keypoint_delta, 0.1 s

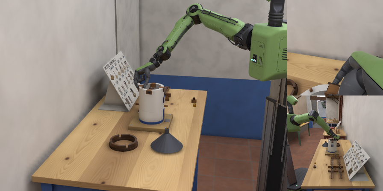R -18 629 1917, -9 82 -56, -98 3 19, 11, tips 15 29 124, 15 64 125, 7 45 63, -10 43 56. Base. Camera 1643, 0 34 94, 100 0 0

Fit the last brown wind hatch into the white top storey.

R500500500490501503511501498t501508498i501493499m500499501r500500500 B500500500
